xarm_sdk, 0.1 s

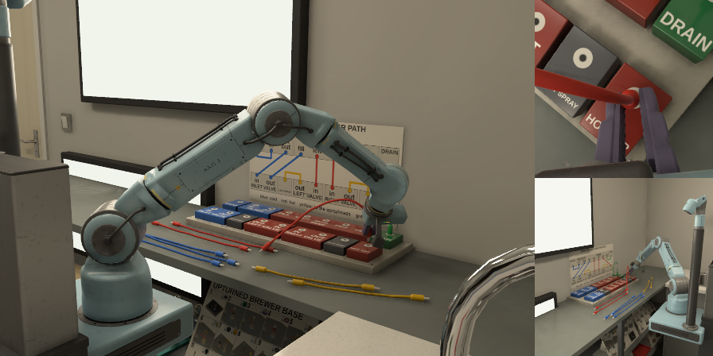R 599 -325 88, 44 44 -78, 71 -70 0, 12. Base. Camera -575 -856 474, 79 58 -19, 59 -81 2
arm.set_servo_cartesian([599.2, -325.2, 88.4, 179.8, -38.6, 45.6])
arm.set_gripper_position(144)
base.move(0.0, 0.0, 0.0)

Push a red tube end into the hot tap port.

arm.set_servo_cartesian([597.9, -326.1, 81.3, 180.5, -39.4, 45.1])
arm.set_gripper_position(1)
base.move(0.0, 0.1, 0.0)
